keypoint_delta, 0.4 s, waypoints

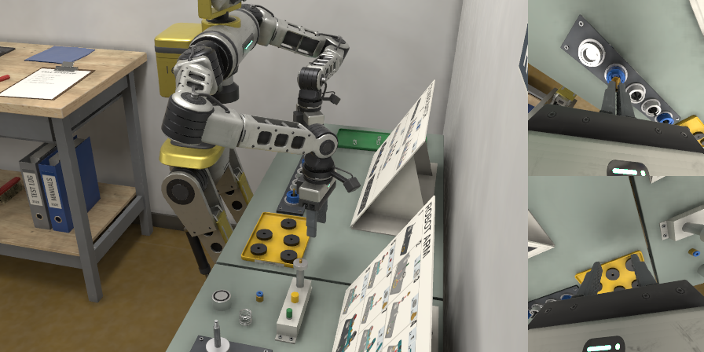R 111 729 1088, 0 100 0, -43 0 -90, 52. L 123 743 1516, 0 100 0, 26 0 -96, 5. Base. Camera 821, -1 48 87, 100 1 0

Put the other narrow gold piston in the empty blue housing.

R500500500 L501504501498500504501499495 B500500500
